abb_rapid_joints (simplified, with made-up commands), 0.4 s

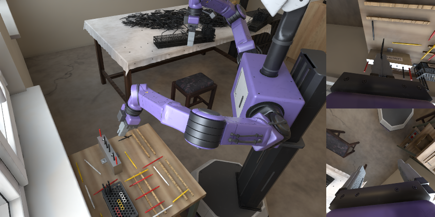R joints 154 64 65 111 5 -144 105, 368 -281 335, 0 0 -100, 0 100 0, 94. L joints 120 34 54 96 -69 -77 116, 601 191 98, 37 15 -92, -56 82 -9, 4. Torso joints 601. Camera 357 795 789, 9 -75 -65, -99 -16 4
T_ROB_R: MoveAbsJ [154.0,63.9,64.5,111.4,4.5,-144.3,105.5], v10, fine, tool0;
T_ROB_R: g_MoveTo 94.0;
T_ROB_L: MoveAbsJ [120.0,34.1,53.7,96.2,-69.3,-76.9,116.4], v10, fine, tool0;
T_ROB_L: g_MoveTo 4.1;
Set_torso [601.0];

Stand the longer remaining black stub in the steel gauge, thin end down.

T_ROB_R: MoveAbsJ [154.0,63.8,64.6,111.4,4.5,-144.2,105.4], v10, fine, tool0;
T_ROB_L: MoveAbsJ [122.4,22.7,43.0,99.7,-104.9,-83.3,143.1], v200, fine, tool0;
T_ROB_L: g_MoveTo 0.1;
